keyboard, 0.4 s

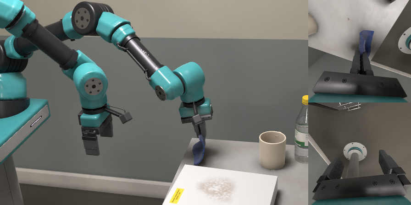R -216 717 1281, 0 100 0, -29 0 -96, 94. L 84 794 1435, 17 99 -3, -97 17 18, 4. Camera 1643, -4 43 90, 100 8 0

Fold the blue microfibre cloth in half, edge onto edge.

L> d12 f21 s1 k2 l14 x2
